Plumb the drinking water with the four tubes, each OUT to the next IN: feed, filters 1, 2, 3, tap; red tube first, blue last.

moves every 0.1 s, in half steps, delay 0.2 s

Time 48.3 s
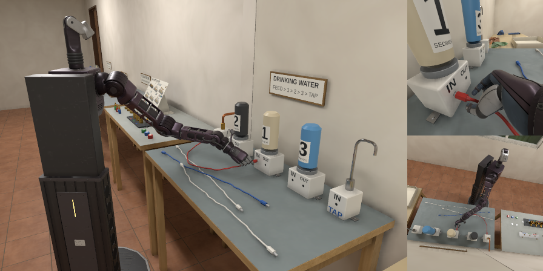C518 R553645583562571533547500412011t512523604i513556605m506537556r492535550l482534545e449605607

Rt500505500
R500496503t500506500i500494500
Rt500506500i500494500m500500501
Rt500505500i500494500
Rt500505500i501494500
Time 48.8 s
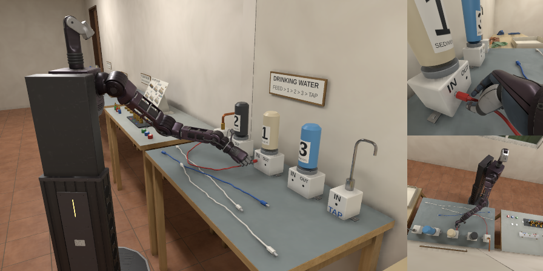C518 R553644584562571533547500412003t512528605i513551606m505536563r492533556l482533550e449604607

R499498502t500506499i501494499
Rt500507499i501493498
R502498504t500508499i501493498
R504496505t501507498
R507496510t502515494i503483494m500500498r500500498l500500498
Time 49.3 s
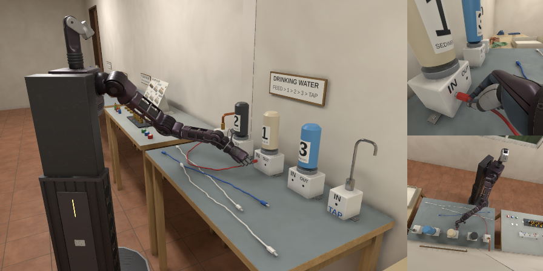C518 R553644584562571533547500412000t512531605i513547606m505536563r492534556l482533550e450604607

R512496514t504523490i505475489m500500497
R513494516t504524489i505474488r500500497l501500498
R513494519t504523490m500500497l501500498
R515496520m500500497r500500498
R516502519r500500498l500500498
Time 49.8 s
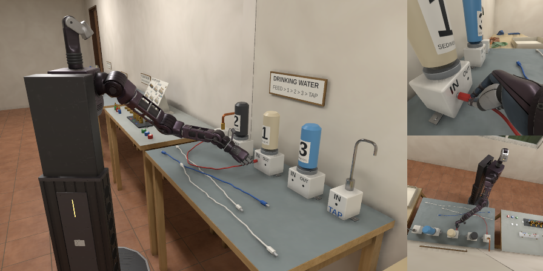C518 R554643584562571532546500411000t510535604i513546606m505536560r492533553l483533548e451602608

R516504516m500500497r500500498l500500498
R511502512r500500498
Rm500500497r500500498l500500498
Rr500501498l500501498
Rm500501498
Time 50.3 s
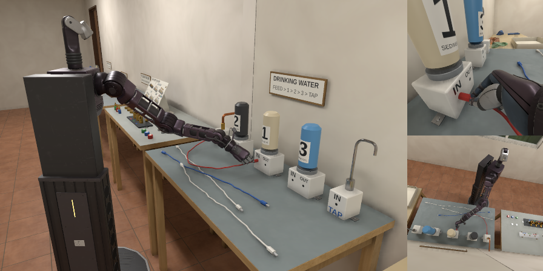C518 R555643585562571532546500411000t510535604i513546606m505536555r492533549l482533545e452601608

Rr500501499
R508500516m500501499l500501499
Rr499501499
hold
R508500513t505521491l500501500
R504498508t504513495i503482493m500500502r500500501l500500501
R499498502t504498499i501498498m500500505r500499505l501499505
R499496502t503487500i499509499m500499508r500499504l500499504
R499494502t503486500i498511498l500499505
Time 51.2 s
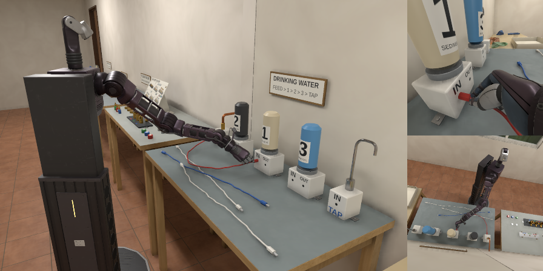C518 R555643585562571532546500411000t510535604i514547607m505538555r491535549l482534544e452602608

R493484500t502488500i499511498m500499504r500500502
R485474494t500495500i499509499m500500502l501499502
R474464489i500502500r500500502
R466458483i500499501r500500502l500500501
R463460483i500497501
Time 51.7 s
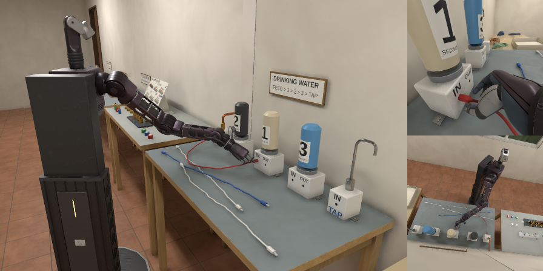C518 R553640584562571533547500412014t513521604i512560604m505537562r491534553l482533549e449604610

R464468485
R477482491r500500501
hold
hold
hold
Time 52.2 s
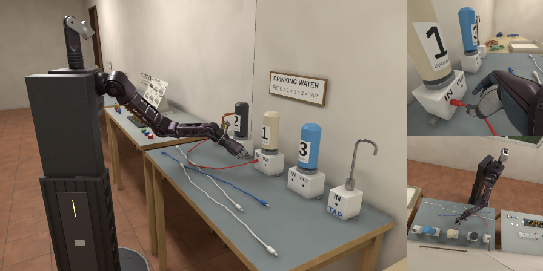C518 R547634581562571533547500412013t512521604i513557605m505537562r491534555l482533550e444607611

hold
B501500500
B507504500
B519512500
B534521499
B544527499
B550530499
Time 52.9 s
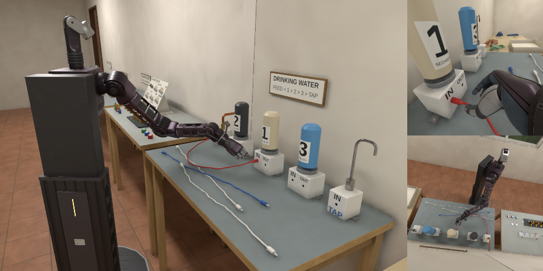C518 R545634585562571533547500412013t512521604i513557605m505537562r491534556l482533550e440607618

B548529500
R502500494 B543526500
B533520500
B520512499
hold
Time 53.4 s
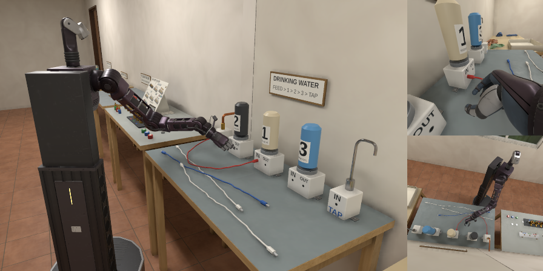C518 R530634610562571533547499412013t512521604i513557605m505537562r491534556l482533550e428607641

hold
hold
hold
hold
hold
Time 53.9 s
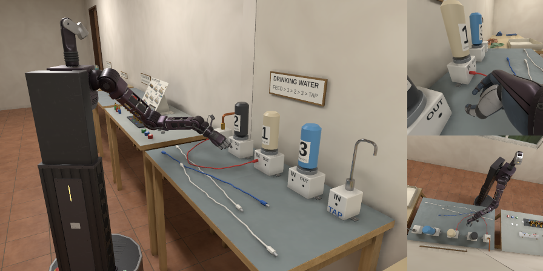C518 R529634612562571533546500411013t512521604i513557605m505537562r491534556l482533550e427607643

hold
hold
hold
hold
hold
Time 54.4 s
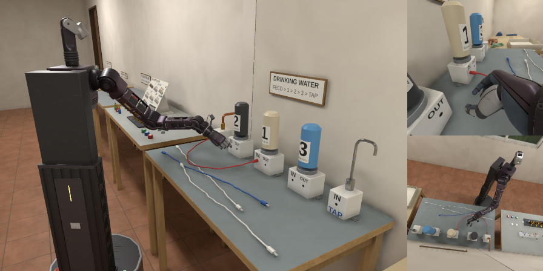C518 R529634612562571533547500411013t512521604i513557605m505537562r491534556l482533550e427607643

hold
R500490500497498498500
R502474501493492493500e494512481
R504456505486484485500e485522465
R501442516481474482500e478532448
R498432535476464478500e473536434
R486434558473454479500e465540417
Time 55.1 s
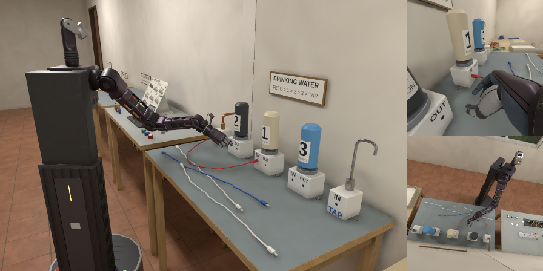C518 R530628613564569533552492415013t512521604i513557605m505537562r491534556l482533550e424611638

R468446587472442480500e460538401
R444472612472432488500e454532387
R412502629473422496500e448524376
R379536630475418507500e445512369
R350566620479418517500e445498366
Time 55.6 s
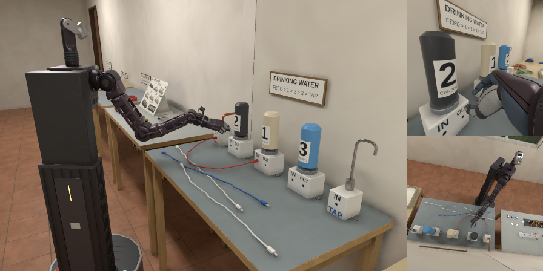C518 R523617631558569544579467448013t512521604i513557605m505537562r491534556l482533550e414619616

R326586598482420526500e447486370
R314592570484428533500e451476378
R315588544488436538500e456470391
R332574524491448538500e465466410
R362556508493462534500e475468431
